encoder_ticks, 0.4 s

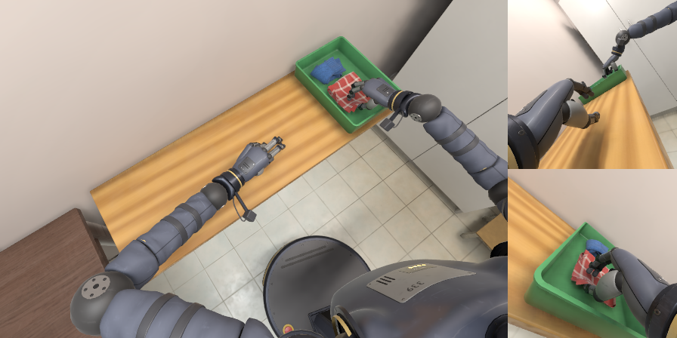R joints 21 42 -25 105 35 -47 14, 602 -236 27, 34 11 -94, 89 30 35, 21, tips 15 30 124, 24 65 125, 6 66 125, -10 41 63, -21 40 57. L joints 73 58 -112 106 49 24 17, 494 96 47, 32 -63 -71, -32 64 -70, 41, tips 14 -36 125, 21 -90 125, 4 -93 125, -10 -40 66, -21 -39 59. Torso joints 639. Base. Camera 228 238 751, 33 -10 -94, -32 -95 -1
2284,2524,1768,3245,2446,1508,2211,21,15,30,124,24,65,125,6,66,125,-10,41,63,-21,40,57,2884,2713,776,3257,2609,2321,2239,41,14,-36,125,21,-90,125,4,-93,125,-10,-40,66,-21,-39,59,639,0,0,2048

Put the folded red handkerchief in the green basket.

2331,2527,1746,3239,2479,1418,2211,34,15,21,124,24,71,125,6,71,125,-10,40,66,-21,40,60,2884,2713,776,3257,2609,2321,2239,41,14,-36,125,21,-90,126,4,-94,125,-10,-40,66,-21,-39,59,639,0,0,2048
